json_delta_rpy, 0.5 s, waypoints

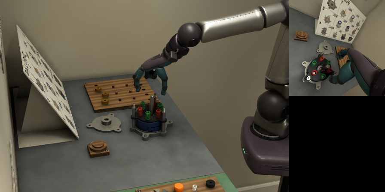R 498 87 119, 0 0 -100, 97 -24 0, 72, tips 15 5 124, 23 91 125, 7 93 125, -10 40 66, -22 39 59. Base. Camera 454 1466 844, 4 -88 -48, -100 -6 3

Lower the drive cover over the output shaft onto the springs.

{"arm": {"position": {"x": 109.2, "y": 20.3, "z": -10.2}, "rotation": {"roll": -0.2, "pitch": -0.3, "yaw": 2.5}, "grip": 0.52, "thumb": {"thumb_x": 0.0, "thumb_y": 10.2, "thumb_z": 0.0}, "index": {"index_x": 0.6, "index_y": -12.0, "index_z": 0.1}, "middle": {"middle_x": 0.0, "middle_y": -11.3, "middle_z": 0.0}, "ring": {"ring_x": 0.0, "ring_y": 0.0, "ring_z": 0.1}, "little": {"little_x": 0.4, "little_y": -0.7, "little_z": -0.7}}}
